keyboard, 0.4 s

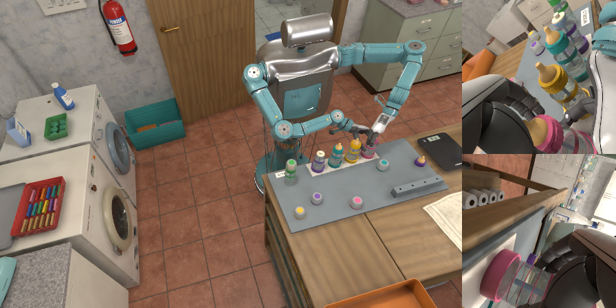R 581 1129 942, 36 47 -81, 91 1 41, 45, tips 15 16 125, 21 77 125, 3 76 125. L 581 1070 937, 1 100 0, 63 -1 78, 55, tips 15 -12 124, 21 -82 125, 4 -82 125. Base. Camera 2063, -7 76 64, 100 9 0

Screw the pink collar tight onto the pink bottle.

R> x15 L> a1 q35
